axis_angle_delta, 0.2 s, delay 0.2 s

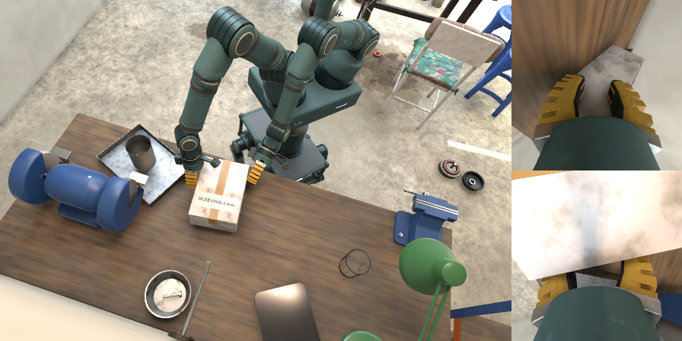R 226 -571 66, 20 0 -98, 77 -61 16, 62. L 323 -401 59, 47 -74 -47, 39 -30 87, 36. Camera 748 -719 1124, -38 29 -88, 47 88 9

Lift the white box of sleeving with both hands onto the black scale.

right position: 0.5 0.6 2.6; rotation: 0.78 -0.63 0.02 1.1; gripper: 5.7
left position: -0.6 -0.6 2.8; rotation: -0.36 -0.15 -0.92 0.8; gripper: 3.5
